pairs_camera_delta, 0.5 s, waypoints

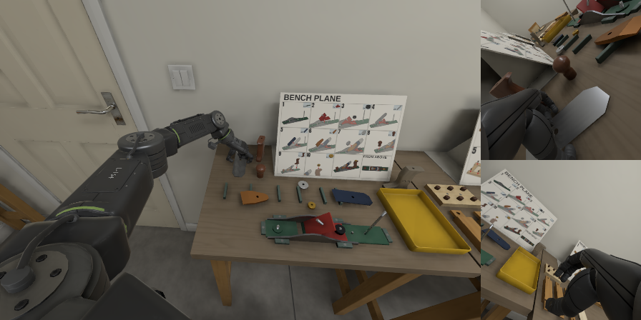R 527 206 270, 12 40 91, 26 -90 36, 33, tips 12 16 105, 20 62 105, 6 62 106, -8 33 56, -18 33 50. L -2 10 771, 0 74 67, -100 -7 7, 36, tips 12 -6 94, 12 -73 94, 5 -36 62, -9 -34 56, -18 -33 50. Base. Camera 1376, 0 -74 -67

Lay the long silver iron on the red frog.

R: position x=+0 y=-1 z=+1 grip=+1 thumb thumb_x=+0 thumb_y=+0 thumb_z=+0 index index_x=+0 index_y=+1 index_z=+0 middle middle_x=+0 middle_y=+0 middle_z=+0 ring ring_x=+0 ring_y=+0 ring_z=+0 little little_x=+0 little_y=+0 little_z=-1 | L: position x=+0 y=+3 z=+3 rotation rx=-0.1 ry=+0.0 rz=+0.1 grip=-8 thumb thumb_x=+1 thumb_y=-6 thumb_z=-3 index index_x=+1 index_y=+5 index_z=-3 middle middle_x=+0 middle_y=+0 middle_z=+0 ring ring_x=+0 ring_y=+1 ring_z=+0 little little_x=+0 little_y=+1 little_z=+0 | base forward=+0 left=+0 turn_left=+0.0
